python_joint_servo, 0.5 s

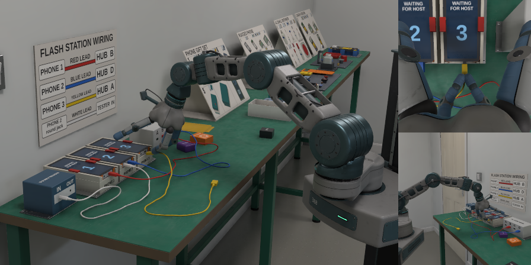R joints -32 105 53 55 -13 50 124, 429 -474 63, 25 -30 -92, -96 6 -27, 117, tips 0 -126 136, 128 0 134, 0 10 154, -10 0 154. Torso joints 568. Base. Camera 1118 1113 645, -45 -84 -29, -89 46 3
arm.servo_j([-0.558, 1.835, 0.924, 0.968, -0.233, 0.871, 2.169])
arm.gripper.move(0.117)
arm.move_thumb(0.000, -0.126, 0.136)
arm.move_index(0.128, 0.000, 0.134)
arm.move_middle(0.000, 0.010, 0.154)
arm.move_ring(-0.010, 0.000, 0.154)
torso.move(0.568)
base.move(0.000, 0.000, 0.000)

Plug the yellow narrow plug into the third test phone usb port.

arm.servo_j([-0.531, 1.805, 0.940, 0.946, -0.236, 0.863, 2.171])
arm.gripper.move(0.102)
arm.move_thumb(0.000, -0.126, 0.135)
arm.move_middle(0.000, -0.001, 0.147)
arm.move_ring(0.000, 0.001, 0.148)
